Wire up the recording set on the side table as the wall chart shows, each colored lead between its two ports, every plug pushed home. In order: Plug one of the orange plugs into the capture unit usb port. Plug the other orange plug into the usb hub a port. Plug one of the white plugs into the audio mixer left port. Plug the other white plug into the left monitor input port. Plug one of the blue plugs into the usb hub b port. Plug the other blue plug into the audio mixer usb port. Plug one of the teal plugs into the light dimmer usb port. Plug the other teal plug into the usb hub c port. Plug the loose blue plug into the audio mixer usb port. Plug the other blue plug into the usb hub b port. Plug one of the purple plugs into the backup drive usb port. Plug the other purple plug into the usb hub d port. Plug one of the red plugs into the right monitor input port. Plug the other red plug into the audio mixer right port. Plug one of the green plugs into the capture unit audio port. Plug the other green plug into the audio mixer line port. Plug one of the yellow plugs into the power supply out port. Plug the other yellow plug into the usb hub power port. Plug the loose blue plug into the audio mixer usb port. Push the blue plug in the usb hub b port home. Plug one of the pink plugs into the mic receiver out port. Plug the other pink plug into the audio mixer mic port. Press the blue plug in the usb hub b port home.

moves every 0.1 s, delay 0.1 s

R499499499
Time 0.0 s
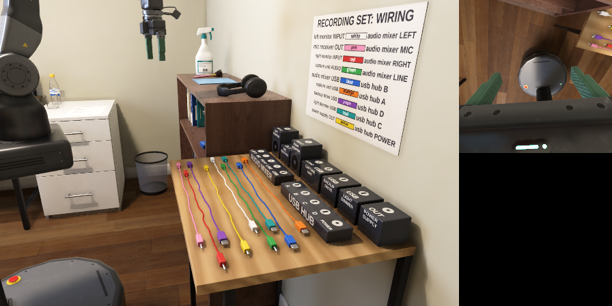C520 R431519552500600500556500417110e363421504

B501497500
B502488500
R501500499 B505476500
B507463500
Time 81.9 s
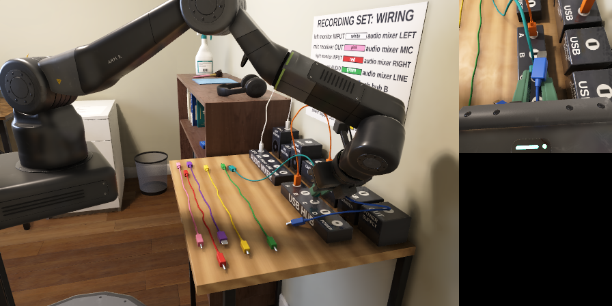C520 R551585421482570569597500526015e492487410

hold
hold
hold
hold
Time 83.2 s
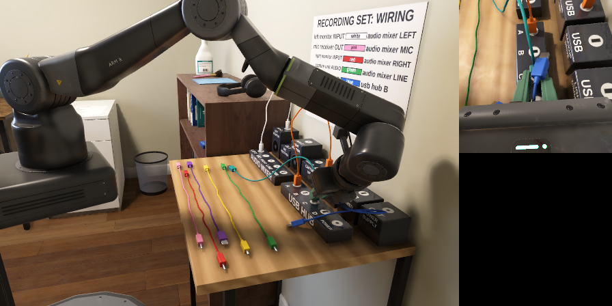C520 R551588421481570569596500526015e493490410

R499509500
R499509500
R499509500
R499499500500500500500
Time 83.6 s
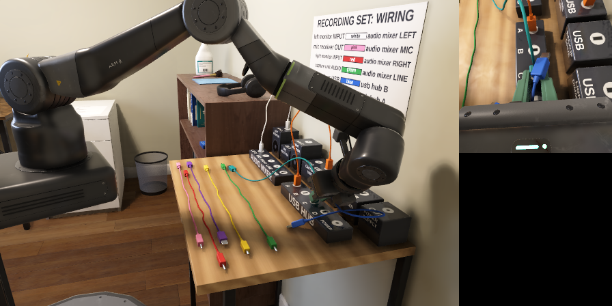C520 R551589421481569570596500526015e494491409

R499500500498500500500
hold
hold
hold
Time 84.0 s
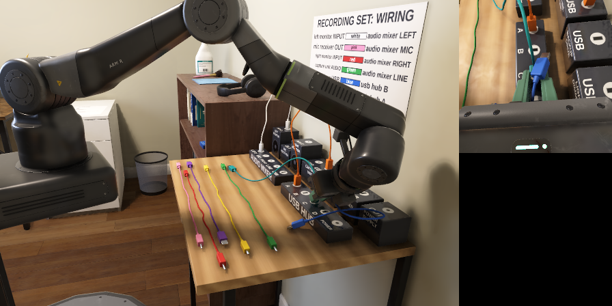C520 R551589421481570569596500527015e493491410

R499500500
R499499500500500500500
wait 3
R499499500500500500514
R499499500500500500513
hold
hold
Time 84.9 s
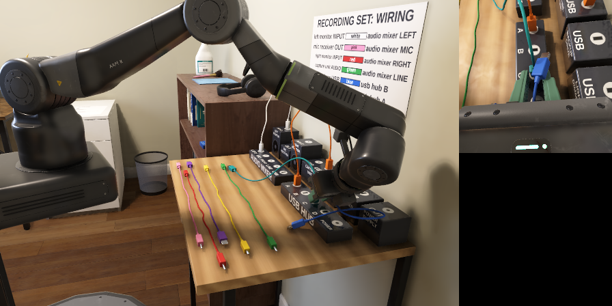C520 R551589421481569570596500527028e494491410

hold
R499499501498502500500
R498500501495505500500
R498499501492511501500
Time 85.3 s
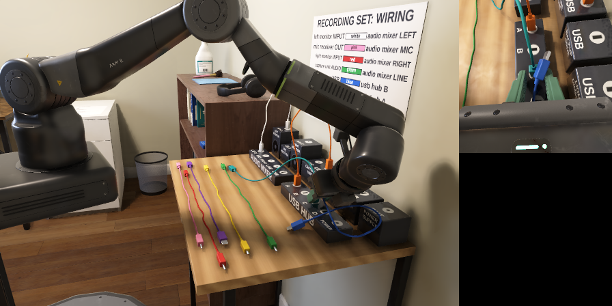C520 R551589421482571569597501525028e493490410

R498499501490517501500
R499499502489522501500
R499498502489526501500
R498498502490528501500
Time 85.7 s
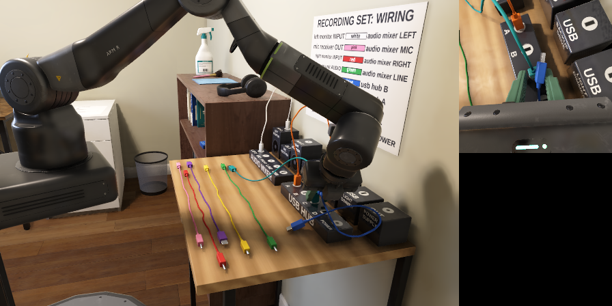C520 R551590422498580560600505497028e490480413

R498498502491528501500
R499499501492528501500
R499499501492529502500
R498499501493530503500
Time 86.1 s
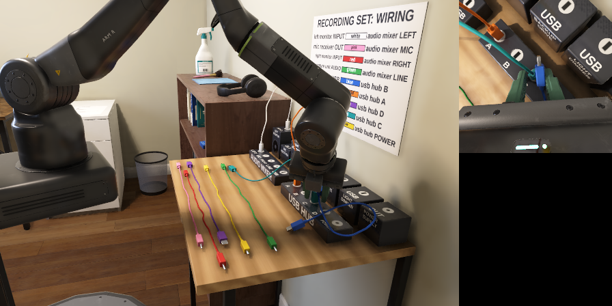C520 R551589422519587546590504456028e484468417

R498499501494530503500
R499500501495530503500
R499500501496530504500
R499500501497529503500
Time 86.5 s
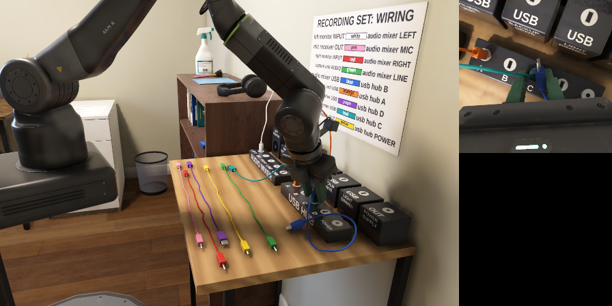C520 R551589423531591527561502421028e480461424

R499500500497527502500
R498500500497521501500
R499500501498514500472
R499500501499507500500
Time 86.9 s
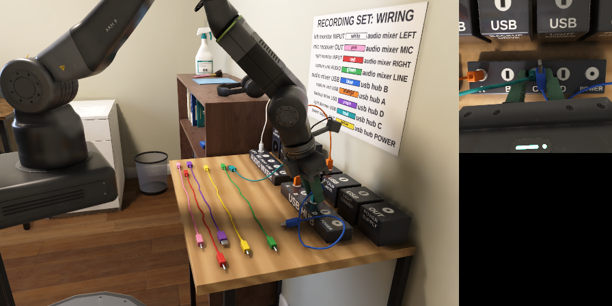C520 R551590422536593512530500405028e479459431

hold
R498500501500500500500
R498500502
hold
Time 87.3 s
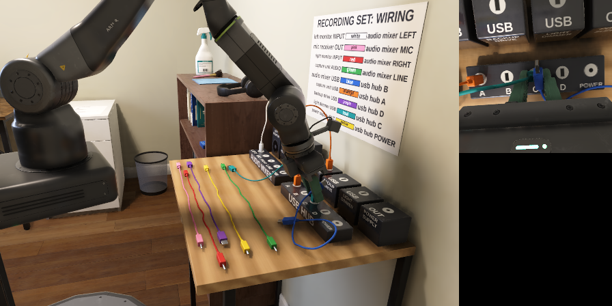C520 R551589422537592510526500403022e479458433

hold
hold
hold
hold
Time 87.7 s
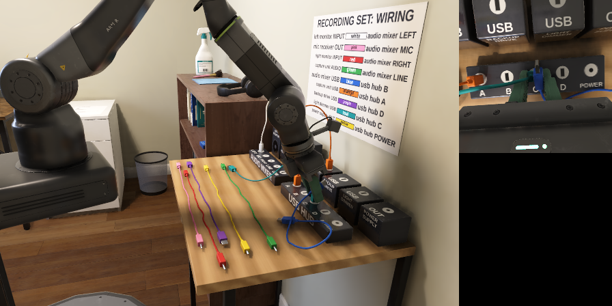C520 R551589422537592509526500403022e478458433

hold
hold
hold
hold
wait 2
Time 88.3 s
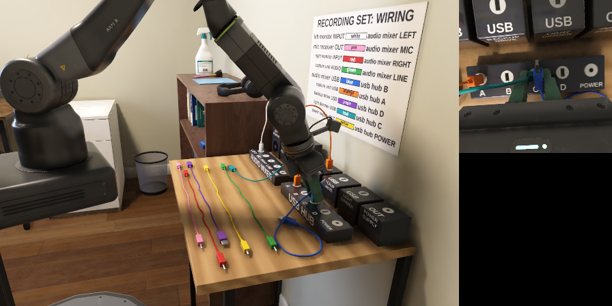C520 R551589422537592509526499403022e479458433

hold
hold
hold
hold
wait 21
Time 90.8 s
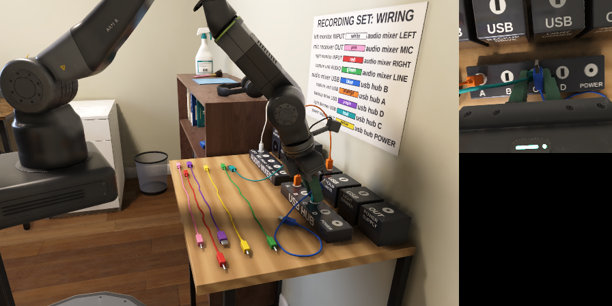C520 R551589422537592510526500403022e478458433

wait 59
R499499500500500500500
hold
hold
hold
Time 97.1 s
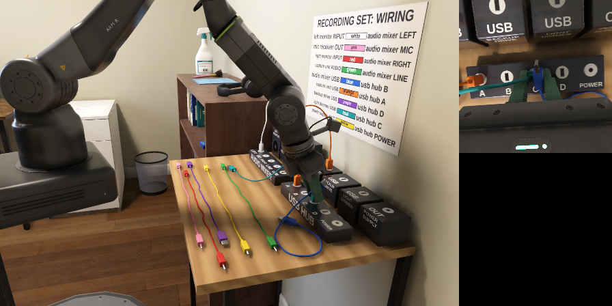C520 R551589422537592509526499403022e478458433

R499499500500500500500
hold
hold
hold
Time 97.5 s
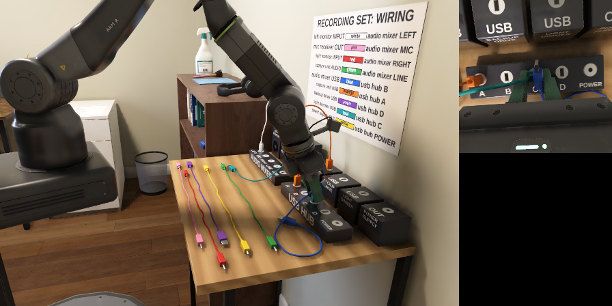C520 R551589422537592509526499403022e478458433

hold
R499499501500500500518
hold
hold
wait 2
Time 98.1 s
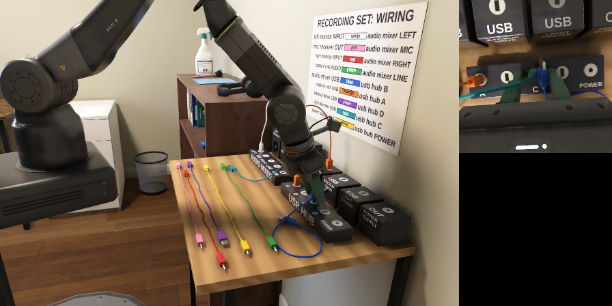C520 R551589422537592509526499403040e478458433

hold
hold
hold
hold
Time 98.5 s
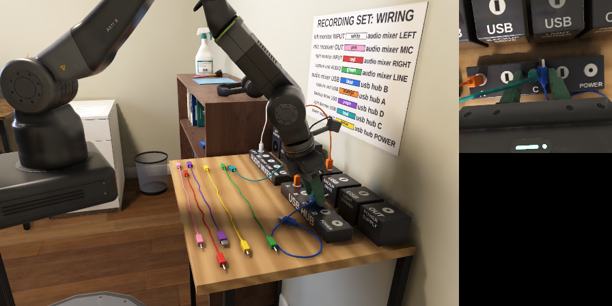C520 R551589422537592509526499403040e479458433

R499499500500500500508
hold
hold
R498499500
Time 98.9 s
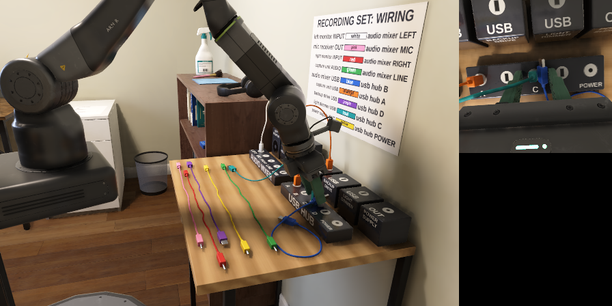C520 R551589422537593509526499403040e479458433

hold
hold
R498497500
R495494501
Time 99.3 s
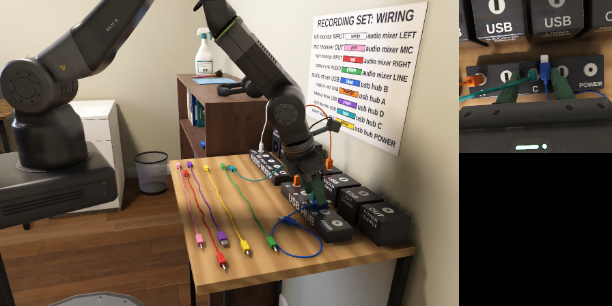C520 R551589422537593509526499403048e478458433

R491491498500499500500
R488488493
R486489490
R488493491
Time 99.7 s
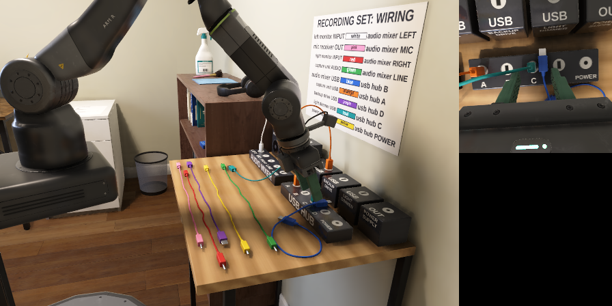C520 R547586420537593510527500404048e476455432

R492497494
hold
hold
hold
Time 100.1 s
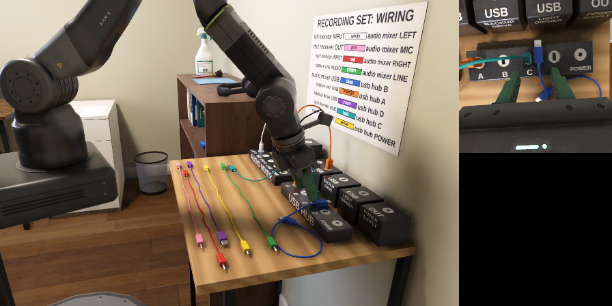C520 R545585418537593510527500404048e474453430

hold
R497500498500497500476
R494501496500494500500
R489503492500488501500
R486506490500484500500
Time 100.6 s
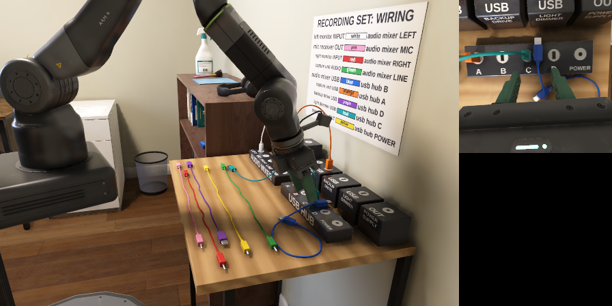C520 R543585417536593512533500405048e474453429

R489512490501486500500
R493517494501491500500
R497518498500496500500
R499514500
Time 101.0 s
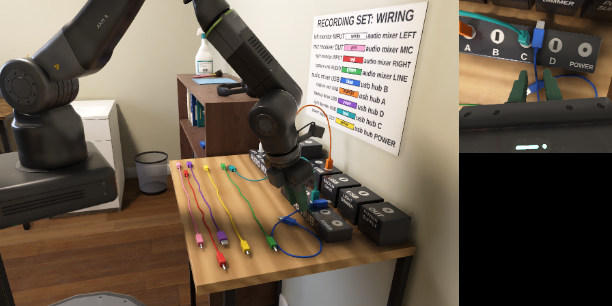C520 R540591414533593519549500413024e476456423

R500507500
R499502500
hold
R499499500500500500476
